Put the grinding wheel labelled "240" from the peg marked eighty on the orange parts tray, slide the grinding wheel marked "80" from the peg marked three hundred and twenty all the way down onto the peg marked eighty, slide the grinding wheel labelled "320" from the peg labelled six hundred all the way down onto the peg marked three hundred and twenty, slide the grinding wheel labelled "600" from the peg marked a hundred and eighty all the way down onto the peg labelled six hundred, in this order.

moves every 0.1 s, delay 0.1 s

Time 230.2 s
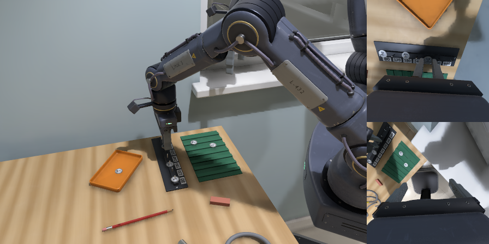C533 R536590471500600500542500591110e611509480 L482639435500600500475500597021e529535391

hold
L501500499
L501502499
L501503500
L501503500
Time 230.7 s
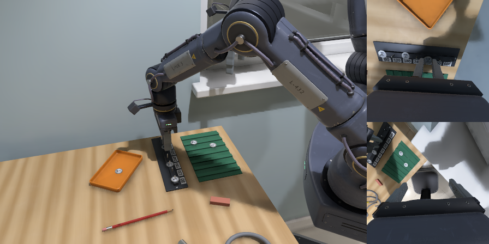C533 R536590471500600500542500591110e611509480 L483640435500600500475500597021e529536391

L501503500
L501504499
L501506499
L501507500
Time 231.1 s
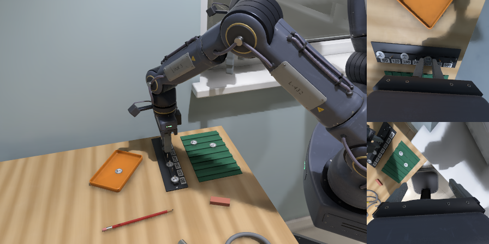C533 R536590471500600500542500591110e611509480 L483642435500600500475500597021e529537392

L501505500
L501503500
hold
hold
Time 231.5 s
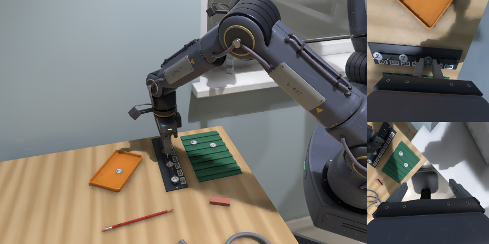C533 R536590471500600500542500591110e611509480 L483644435500600500475500597021e528538392

L501500499500500500510
L501500499500500500507
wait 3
L501500501
hold
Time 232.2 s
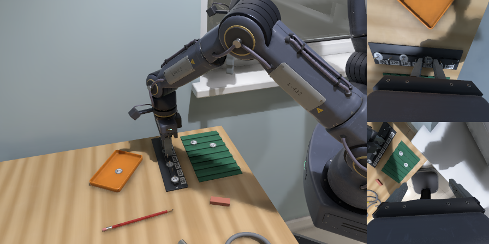C533 R536590471500600500542500591110e611509480 L483644435500600500474500597028e528538392

hold
L501492501
L501483500
L502476494
L505477485
